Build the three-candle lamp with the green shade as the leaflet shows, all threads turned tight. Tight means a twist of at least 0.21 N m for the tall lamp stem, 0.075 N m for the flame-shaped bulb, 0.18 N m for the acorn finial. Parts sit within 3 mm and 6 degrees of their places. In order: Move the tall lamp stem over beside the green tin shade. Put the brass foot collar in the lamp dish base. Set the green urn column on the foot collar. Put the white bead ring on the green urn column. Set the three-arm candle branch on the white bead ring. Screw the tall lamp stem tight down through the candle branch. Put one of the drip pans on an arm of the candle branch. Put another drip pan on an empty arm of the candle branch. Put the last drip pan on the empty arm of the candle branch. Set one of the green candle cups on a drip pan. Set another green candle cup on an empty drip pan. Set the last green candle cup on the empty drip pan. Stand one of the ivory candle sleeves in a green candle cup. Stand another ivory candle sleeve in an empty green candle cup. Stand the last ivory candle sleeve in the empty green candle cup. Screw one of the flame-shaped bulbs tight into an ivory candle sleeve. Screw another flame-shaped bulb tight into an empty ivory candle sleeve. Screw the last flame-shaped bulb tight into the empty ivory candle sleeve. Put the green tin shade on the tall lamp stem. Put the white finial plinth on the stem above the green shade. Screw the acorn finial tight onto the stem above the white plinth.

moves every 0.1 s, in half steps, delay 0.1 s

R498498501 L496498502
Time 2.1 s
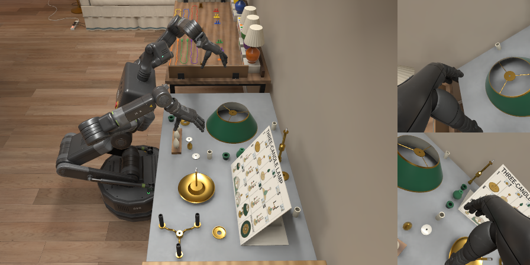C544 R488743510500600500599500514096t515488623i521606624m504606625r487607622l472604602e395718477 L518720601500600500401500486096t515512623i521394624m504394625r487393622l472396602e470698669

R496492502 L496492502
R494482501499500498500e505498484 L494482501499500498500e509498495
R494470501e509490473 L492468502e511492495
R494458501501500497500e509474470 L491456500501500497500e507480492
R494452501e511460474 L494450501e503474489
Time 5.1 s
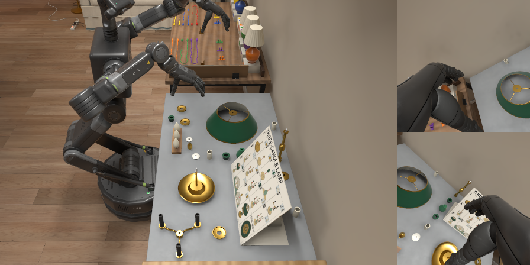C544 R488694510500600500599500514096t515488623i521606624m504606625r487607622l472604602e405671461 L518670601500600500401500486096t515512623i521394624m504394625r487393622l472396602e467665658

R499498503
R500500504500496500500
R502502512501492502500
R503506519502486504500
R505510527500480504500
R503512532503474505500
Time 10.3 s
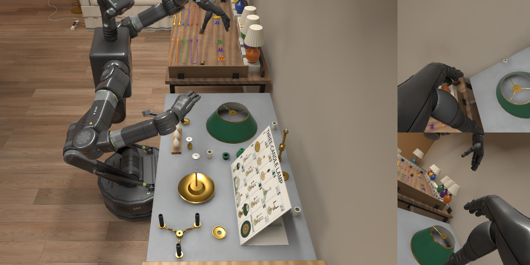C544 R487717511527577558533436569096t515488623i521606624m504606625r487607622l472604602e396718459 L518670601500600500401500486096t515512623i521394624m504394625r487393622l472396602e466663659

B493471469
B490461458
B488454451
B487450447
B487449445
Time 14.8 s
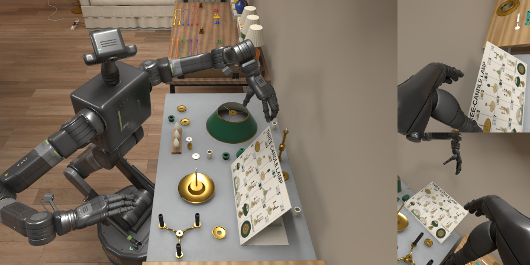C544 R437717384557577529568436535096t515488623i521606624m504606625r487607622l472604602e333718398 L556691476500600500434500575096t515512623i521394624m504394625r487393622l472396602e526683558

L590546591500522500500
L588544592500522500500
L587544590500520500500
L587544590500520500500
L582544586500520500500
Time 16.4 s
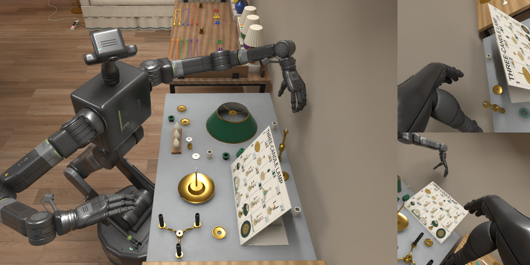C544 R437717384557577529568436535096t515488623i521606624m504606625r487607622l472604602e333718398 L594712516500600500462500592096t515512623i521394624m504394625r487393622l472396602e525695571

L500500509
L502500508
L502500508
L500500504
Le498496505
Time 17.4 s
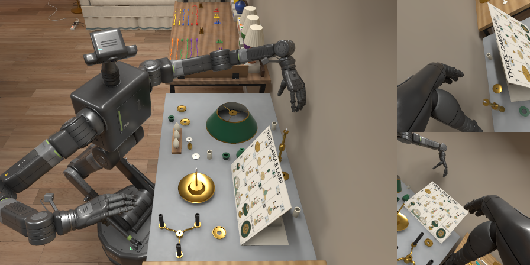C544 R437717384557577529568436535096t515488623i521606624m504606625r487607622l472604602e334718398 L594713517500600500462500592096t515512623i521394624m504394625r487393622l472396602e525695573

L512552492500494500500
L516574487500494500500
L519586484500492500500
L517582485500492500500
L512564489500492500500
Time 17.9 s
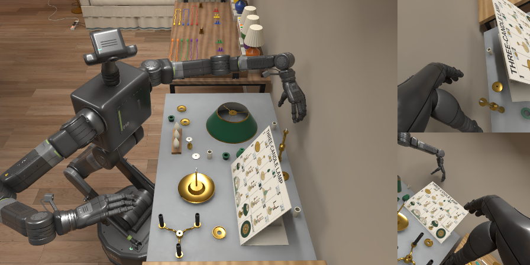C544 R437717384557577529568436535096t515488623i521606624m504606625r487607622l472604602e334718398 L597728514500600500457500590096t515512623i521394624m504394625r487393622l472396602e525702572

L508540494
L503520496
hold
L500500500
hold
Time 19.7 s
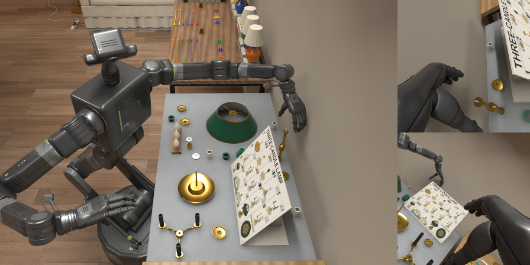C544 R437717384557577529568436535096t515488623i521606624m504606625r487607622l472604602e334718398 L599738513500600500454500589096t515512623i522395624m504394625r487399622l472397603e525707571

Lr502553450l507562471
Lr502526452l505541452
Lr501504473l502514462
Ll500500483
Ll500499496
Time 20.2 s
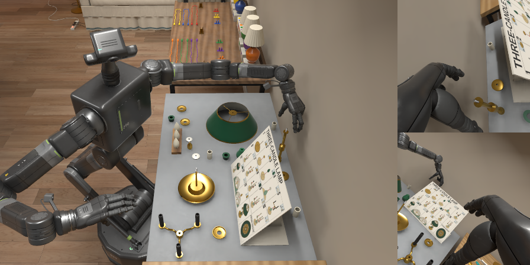C544 R437717384557577529568436535096t515488623i521606624m504606625r487607622l472604602e334718398 L599738513500600500454500589096t515512623i523394624m506394625r490460568l478462563e525707571

L500502500t500495501i501509501m500506500r500500499l501499498
L500508500t500489501i501514501m500511500r500500499e496496506
L500514500t500488501i500514500m500512500e498500505
L501514502t500487500i500511500m500512500l500500499
L498516501t500488500i500512500m500512500
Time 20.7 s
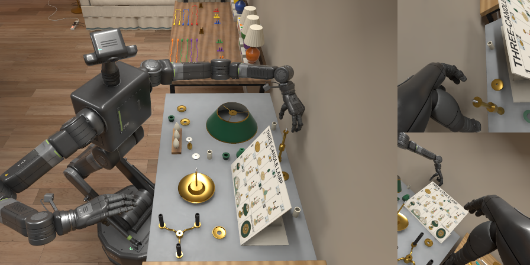C544 R437717384557577529568436535096t515488623i521606624m504606625r487607622l472604602e334718398 L599740513500600500454500589081t515502624i524408625m506404625r490460566l479461560e525706572

L500516500t500487500i500513500m500512500
L501516502t500487500i500512500m500512500
L501514502t500489500i500505500m500512500
L499516503t500491500i500505500m500507500
L498516501t500498500m500505500
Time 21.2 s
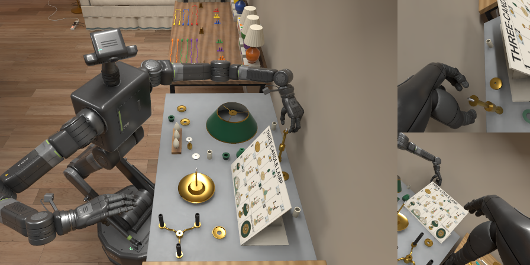C544 R437717384557577529568436535096t515488623i521606624m504606625r487607622l472604602e334718398 L599744513500600500454500589042t515482624i524425625m506424625r490460566l479461560e525708572

L500516500t500497500i500503500m501503500
L501514502
L501516502t500492499i500504500m500504499r500500498l500500498
L500518500t500499500i500501500m500501500r500501500l501500500
L500518500r500500501l500500501
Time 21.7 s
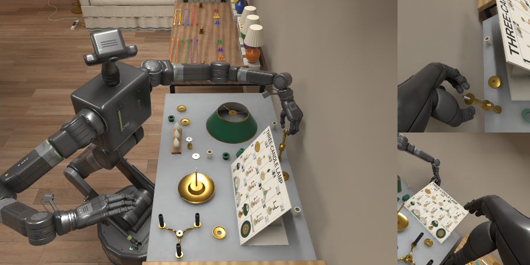C544 R437717384557577529568436535096t515488623i521606624m504606625r487607622l472604602e334718398 L599749513500600500454500589031t515476624i524430625m506430625r490460565l479461559e524710572

L498510501i500498500r500500501l500500501
L498504501m500499500
hold
L501500502
hold
hold
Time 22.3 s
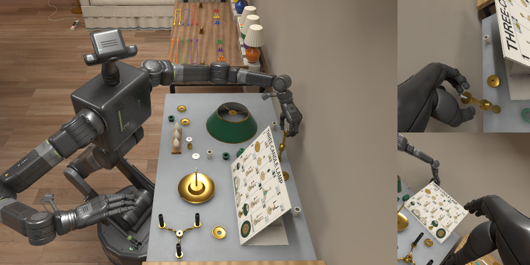C544 R437717384557577529568436535096t515488623i521606624m504606625r487607622l472604602e334718398 L599751513500600500454500589034t515478624i524429625m506429625r490460566l478461560e524712572

Lt500497500i500503500m500503500
Lt500495500i500505500m500505500
Lt500495500i500505500m500505500
L500498500500498500500t500495500i500505500m500505500
Lt500496500i500505500m500505500
L499498503500500500500t500496500i500505500m500505500
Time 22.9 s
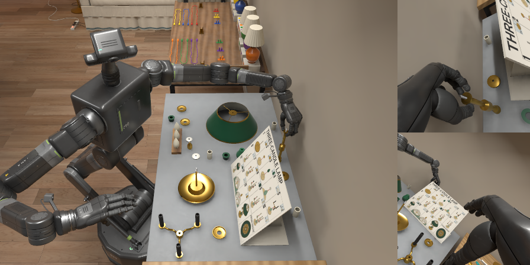C544 R437717384557577529568436535096t515488623i521606624m504606625r487607622l472604602e334718398 L599751512500600500453500588022t515472624i524435625m506435625r490460566l478461560e524712572

Lt500501500i500505500m500505500
Lt500496499i500502499m500502499
Lt501486496i499505498m500505497r500499498l500500498
Lt502477492i498508497m499507496r500500497l501500497
Lt502477492i498510497m499509496r500500497
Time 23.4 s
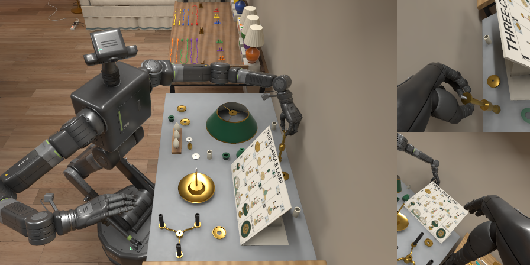C544 R437717384557577529568436535096t515488623i521606624m504606625r487607622l472604602e334718398 L599751513500600500454500589017t515470624i524438625m507438625r490459565l478461559e524712572

L500494500i498511497m499510496r500500497l501499497
L500484500i498512496r500500497
L499468503r500500497l501499498
L496448506r500500497l500500498
L488446520
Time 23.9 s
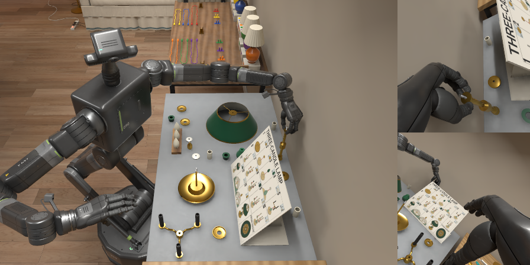C544 R438717384557577529568436535096t515488623i521606624m504606625r487607622l472604602e334718398 L599748513500600500454500589016t515469624i524438625m506438625r490460560l479460555e524711572

L473462539500498500500r500499497l500500498
L458482567500496500500
L447494593500494500500e451498606
L445498607498492501500r499499499l500499499e441490612
L450498613498492501500
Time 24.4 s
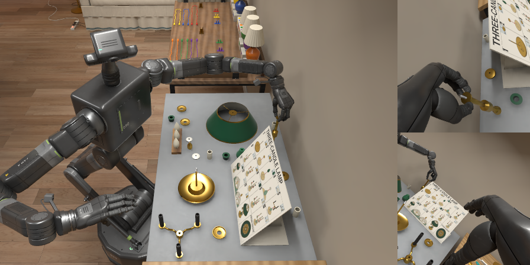C544 R438717384557577529568436535096t515488623i521606624m504606625r487607622l472604602e334718398 L590741529501600500451500587016t515469624i524438625m506438625r490459557l479460552e518709588

L463500616501492502500
L479496617500492500500r500499499l500499499
L496498615500494500500
L514498614501494502500
L530498615501492502500
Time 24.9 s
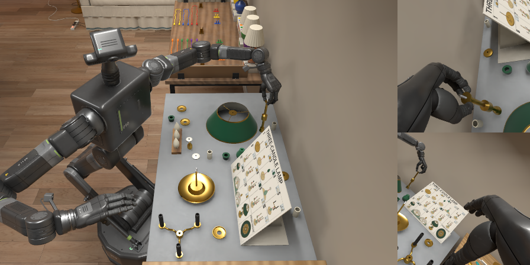C544 R437716385557577529568436535096t515488623i521606624m504606625r487607622l472604602e334718398 L583741559501600500445501583016t515469624i524438625m506438625r490458556l478458551e503704609

L544498617500492500500
L548504606500494500500
L546512589500494500500
L536520560
L522522534503498501500
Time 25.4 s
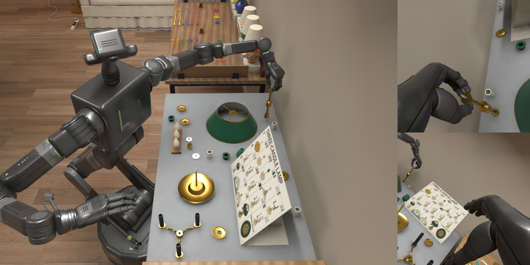C544 R437716385557577529568436535096t515488623i521606624m504606625r487607622l472604602e334718398 L594743587500600499439501580016t515469624i524438625m506438625r490458556l478458551e505705607

L509516513
hold
hold
L501498497
hold
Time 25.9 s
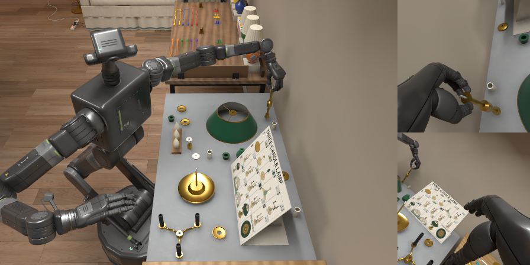C544 R437716385557577529568436535096t515488623i521606624m504606625r487607622l472604602e334718398 L596746590500600500439500579016t515469624i524438625m506438625r490458556l478458551e508706603

hold
Lt501479493r500499500
hold
L499496498
L500496496
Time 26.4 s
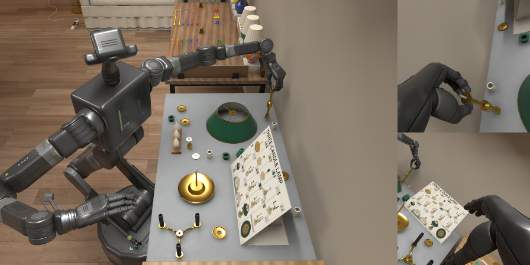C544 R437716385557577529568436535096t515488623i521606624m504606625r487607622l472604602e334718398 L596747590500600500439500579016t515469624i524438625m506438625r490457556l478458551e508706603

hold
hold
L499496498
hold
hold
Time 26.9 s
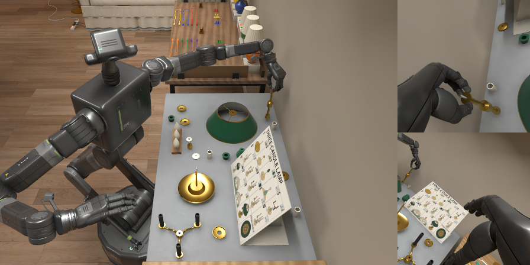C544 R437716385557577529568436535096t515488623i521606624m504606625r487607622l472604602e334718398 L596746589500600500439500579016t515469624i524438625m506438625r490457556l478458551e508706603

hold
L500500500
L498504501497498499500
L497506499
L498510501
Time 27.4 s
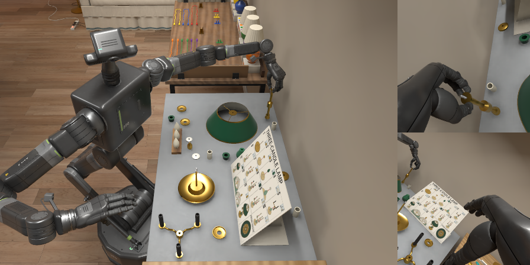C544 R437717385557577529568436535096t515488623i521606624m504606625r487607622l472604602e334718398 L596747590500600499439501579016t515469624i524438625m506438625r490457556l478458551e508706604

L500512500
L501512497
L501510497
L499506498
hold
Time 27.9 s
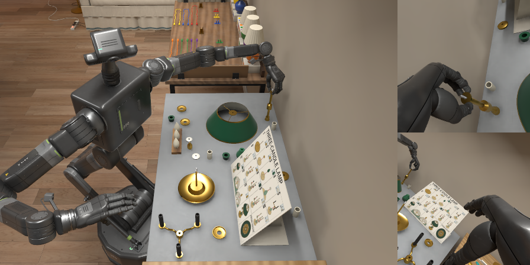C544 R437716385557577529568436535096t515488623i521606624m504606625r487607622l472604602e334718398 L596751590500600499439501579016t515469624i524438625m506438625r490457556l478458551e508708604

hold
hold
L501498497
hold
hold
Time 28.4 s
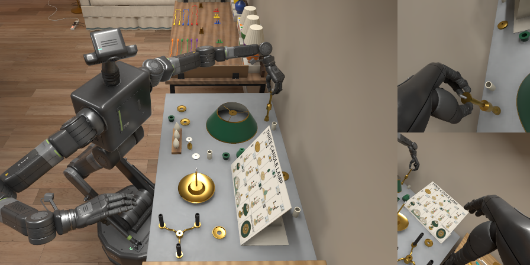C544 R437716385557577529568436535096t515488623i521606624m504606625r487607622l472604602e334718398 L596751590500600499438501579016t515469624i524438625m506438625r490457556l478458551e507708604

L499498498
hold
L500498500
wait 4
L499500498
hold
hold
L502500499
Le502494499
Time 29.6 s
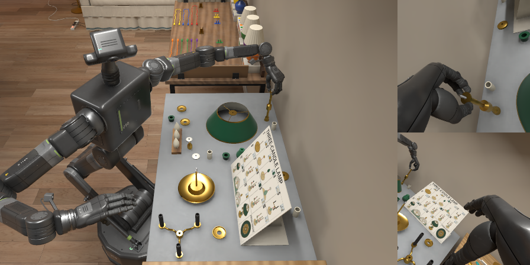C544 R437717385557577529568436535096t515488623i521606624m504606625r487607622l472604602e334718398 L596751590500600499439501579016t515469624i524438625m506438625r490457556l478458551e507708604

hold
Lt501489497i499506498m500505498
L499502498498502501500t501500500i500501500m500501500
Lt500501500i500499500m500499500
L501500497500500500500t500501500i500498500m500498500
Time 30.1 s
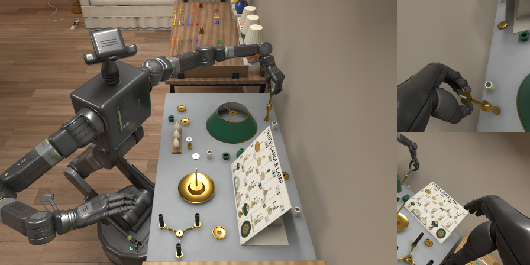C544 R437717385557577529568436535096t515488623i521606624m504606625r487607622l472604602e333718398 L596751590500600498439501579017t515470624i524438625m506438625r490457556l478458551e508707604

L502500499t500501500i500497500m500497500
Lt500502500i500497500m500497500
Lt500508500i500492500m500492500r500502503l500501503
Lt500507500r500501503
Lr500502507l501502506
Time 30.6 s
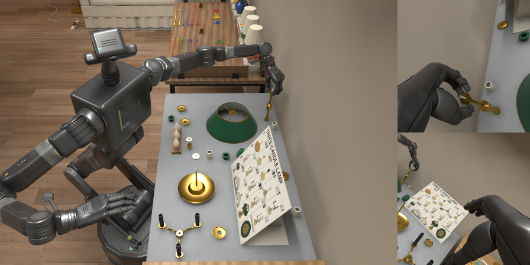C544 R437717385557577529568436535096t515488623i521606624m504606625r487607622l472604602e333718398 L596752590500600498439501579026t515474624i524433625m506433625r490457557l478459551e508707604

Lm501498500l500501503
Lr500500504l500500503
Lr500500502l500500502
Lr500500502e500516496
hold
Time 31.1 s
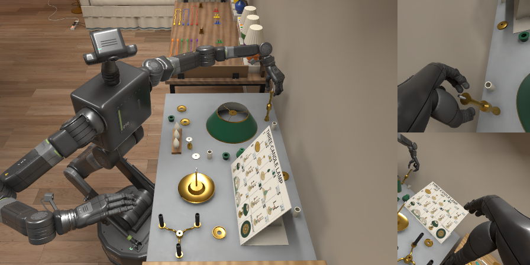C544 R437716385557577529568436535096t515488623i521606624m504606625r487607622l472604602e333718398 L596752590500600498439501579036t514479624i524428625m507428625r490459564l478460557e508707604

Ll501500501e503522492
Lr500501501e502522490
Le503522489
Ll500501501e505520488
Le506522486
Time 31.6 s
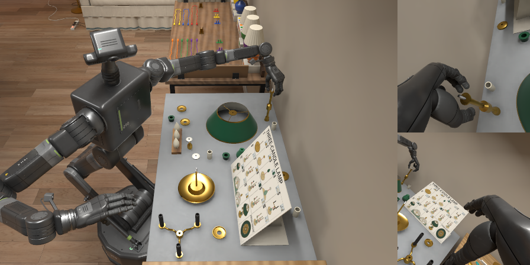C544 R437716385557577529568436535096t515488623i521606624m504606625r487607622l472604602e333718398 L596752590500600498439502579036t514479624i524428625m507428625r490460566l479460559e508712602

Le505524484
Le507522483
Le506520481
Le508518480
hold
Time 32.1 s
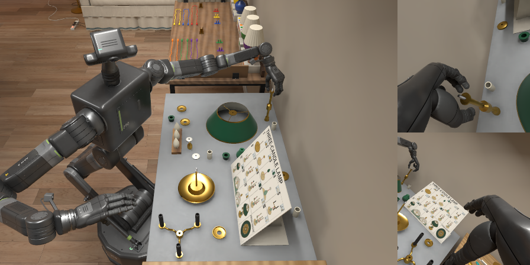C544 R437717385557577529568436535096t515488623i521606624m504606625r487607622l472604602e334718398 L596752590500600498439502579036t514479624i524428625m507428625r490460566l478461560e510718598

hold
hold
L499492498t501503500i500497500m500497500
L499482498t501508500i500491500m500491500
L500462500t500509500i500491500m500491500
